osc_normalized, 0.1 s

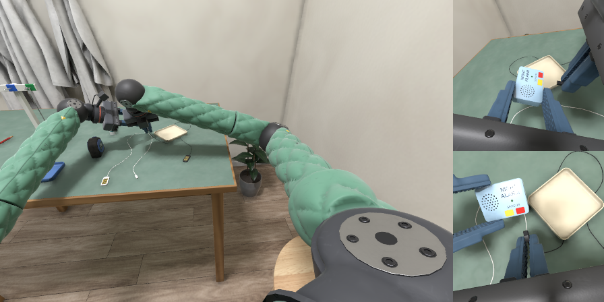R 867 -314 76, 43 -27 -86, -40 -91 9, 6. L 933 -301 103, -11 -91 -39, -81 31 -50, 39. Camera 130 -64 456, 61 -56 -56, -68 -73 1

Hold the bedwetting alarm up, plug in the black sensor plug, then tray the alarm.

[0.020, -0.006, 0.011, 0.003, 0.003, -0.006, 0.99, 0.000, 0.000, 0.000, 0.000, 0.000, 0.000, 0.47]
